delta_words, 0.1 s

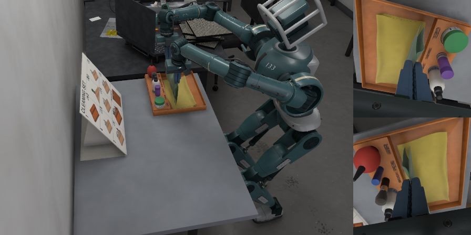R -25 951 1514, 5 98 -19, 98 -2 20, 3. L 18 949 1319, -4 98 19, -98 0 -21, 2. Base. Camera 1107, 1 67 75, 100 -2 0

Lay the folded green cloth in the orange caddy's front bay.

R down 27 ccw 1 open 3 L down 26 tipleft 1 close 2 B500500500
